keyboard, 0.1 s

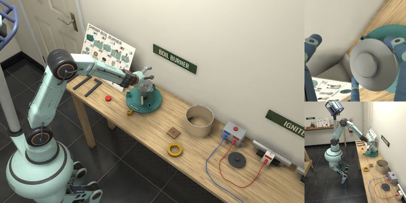R -41 1166 1147, 38 68 63, -36 73 -58, 121, tips 0 -75 147, 58 32 146, -55 32 147. Base. Camera 1330, 0 76 64, 100 0 0

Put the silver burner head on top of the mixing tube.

> a1 f2 s1 x15
